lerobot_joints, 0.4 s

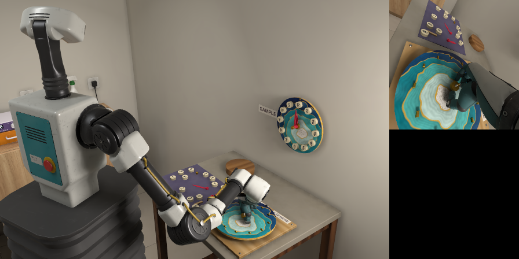R joints 5 34 89 58 -66 -44, 439 -369 834, 0 -1 -100, 78 63 -1, 17, tips 17 24 106, 17 69 108, 7 44 74, -10 40 66, -22 39 59. Torso joints 440. Base. Camera -628 -844 1729, 77 49 -41, 53 -85 -4
{"j1.pos": 4.7, "j2.pos": 33.8, "j3.pos": 89.3, "j4.pos": 57.7, "j5.pos": -65.9, "j6.pos": -43.9, "grip.pos": 18, "thumb_x.pos": 16.7, "thumb_y.pos": 24.4, "thumb_z.pos": 106.2, "index_x.pos": 16.9, "index_y.pos": 69.4, "index_z.pos": 107.6, "middle_x.pos": 6.5, "middle_y.pos": 43.9, "middle_z.pos": 74.2, "ring_x.pos": -9.8, "ring_y.pos": 40.4, "ring_z.pos": 65.8, "little_x.pos": -21.6, "little_y.pos": 39.3, "little_z.pos": 59.4, "t1.pos": 439.5, "forward.pos": 0.0, "left.pos": 0.0, "turn_left.pos": 0.0}

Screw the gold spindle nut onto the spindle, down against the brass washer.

{"j1.pos": 23.1, "j2.pos": 30.3, "j3.pos": 67.1, "j4.pos": 64.8, "j5.pos": -93.4, "j6.pos": -89.5, "grip.pos": 19, "thumb_x.pos": 16.9, "thumb_y.pos": 24.0, "thumb_z.pos": 106.9, "index_x.pos": 16.9, "index_y.pos": 70.1, "index_z.pos": 108.1, "middle_x.pos": 6.6, "middle_y.pos": 43.9, "middle_z.pos": 74.3, "ring_x.pos": -9.8, "ring_y.pos": 40.3, "ring_z.pos": 65.9, "little_x.pos": -21.4, "little_y.pos": 39.4, "little_z.pos": 59.5, "t1.pos": 439.5, "forward.pos": 0.1, "left.pos": 0.0, "turn_left.pos": 0.0}
